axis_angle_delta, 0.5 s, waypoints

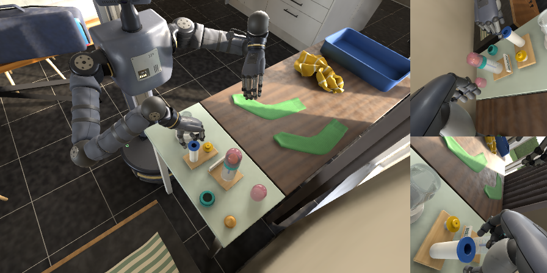R 523 -52 143, 33 -5 -94, 19 98 2, 36, tips 15 12 124, 15 81 126, 6 43 75, -10 40 66, -21 39 60. L 520 224 252, 30 16 -94, -47 88 0, 73, tips 15 -3 124, 21 -90 126, 4 -91 125, -12 -91 122, -28 -93 108. Base. Camera 868 -313 825, -41 38 -83, 62 78 5

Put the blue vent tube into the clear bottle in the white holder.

right position: 0.0 0.0 -2.0; rotation: 0.66 -0.24 -0.71 0.6; gripper: 3.6; thumb: 0.0 0.0 0.1; index: 0.0 0.0 0.0; middle: 0.0 0.0 0.0; ring: 0.0 0.0 0.0; little: 0.0 0.0 0.0
left position: 0.0 -0.1 0.0; rotation: -0.18 -0.22 0.96 0.6; gripper: 7.3; thumb: 0.0 0.1 0.0; index: 0.0 -0.1 0.0; middle: 0.0 0.0 0.0; ring: 0.0 0.0 0.0; little: 0.0 0.0 0.0
base: 0.0 0.0 0.0
